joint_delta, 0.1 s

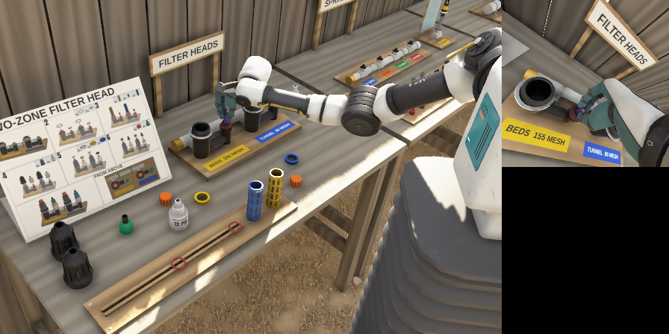R joints 34 24 52 -3 -58 39, 564 -531 115, 0 0 -100, 68 -74 1, 7, tips 15 34 124, 24 56 125, 6 57 125, -10 42 56, -22 42 51. Torso joints 460. Base. Camera 416 720 987, 4 -76 -65, -99 -10 6

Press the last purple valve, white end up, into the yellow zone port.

R501497484497513502493t500511497i499495498m500494497r500499501l501500500
